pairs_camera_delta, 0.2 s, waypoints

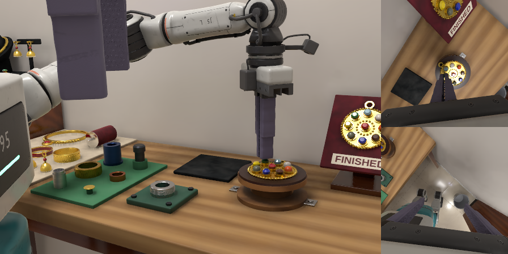R -62 -44 299, 3 97 24, 5 24 -97, 128. L 143 47 822, 4 97 24, 26 23 -94, 3. Base. Camera 331, -3 -97 -24

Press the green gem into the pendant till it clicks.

R: position x=+0 y=+0 z=+0 | L: position x=+0 y=+0 z=+0 grip=-3 | base forward=+0 left=+0 turn_left=+0.0
